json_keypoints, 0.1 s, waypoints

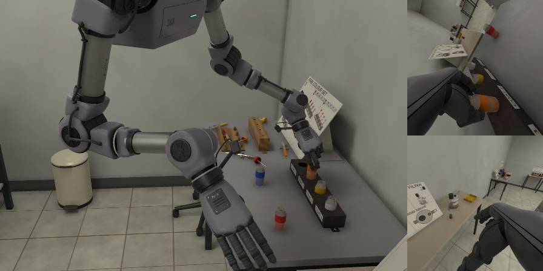R 389 -301 317, 36 30 -88, 65 -76 0, 96, tips 15 -12 123, 26 105 124, 5 106 125, -16 106 122, -40 102 103. L 386 469 106, 36 20 -91, -48 88 0, 29, tips 15 -23 124, 22 -67 126, 5 -67 125, -12 -43 56, -28 -40 51. Base. Camera 549 -909 826, -37 83 -42, 91 41 1
{"right": {"points": [345.6, -337.2, 423.0, 351.3, -256.6, 317.0, 426.3, -345.1, 317.2], "thumb": [15.0, -12.1, 123.1], "index": [25.9, 105.5, 124.4], "middle": [5.0, 106.4, 125.3], "ring": [-16.1, 106.2, 121.7], "little": [-39.7, 102.0, 103.2]}, "left": {"points": [343.0, 445.8, 215.6, 374.4, 491.0, 106.1, 398.1, 447.8, 106.2], "thumb": [15.2, -23.1, 124.1], "index": [22.3, -67.3, 125.7], "middle": [5.0, -67.4, 125.0], "ring": [-11.8, -43.0, 56.0], "little": [-27.6, -39.6, 50.8]}, "base": [0.0, 0.0, 0.000]}

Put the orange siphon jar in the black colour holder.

{"right": {"points": [345.7, -337.1, 423.0, 351.4, -256.4, 317.0, 426.4, -344.9, 317.2], "thumb": [15.0, -12.0, 123.1], "index": [25.9, 105.4, 124.4], "ring": [-16.1, 106.2, 121.8]}, "left": {"points": [343.2, 445.6, 210.2, 378.0, 484.6, 100.8, 394.8, 453.9, 100.8], "thumb": [15.8, -35.6, 121.7], "index": [21.3, -60.0, 123.8], "middle": [5.0, -62.1, 123.3], "ring": [-11.7, -43.1, 56.0], "little": [-27.4, -39.7, 50.7]}}
